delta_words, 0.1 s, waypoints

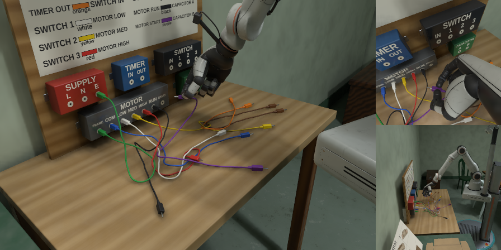R -26 393 884, -54 77 -35, -11 35 93, 0, tips 26 52 154, 28 79 157, 9 64 89, -14 61 79, -31 59 72. Base. Camera 497, -2 48 88, 100 4 0

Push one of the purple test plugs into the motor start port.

R left 16 down 6 away 23 tipaway 1 cw 21 tipright 1 open 1t503519490i502481488m500501499r500500500l500501499 B500500500
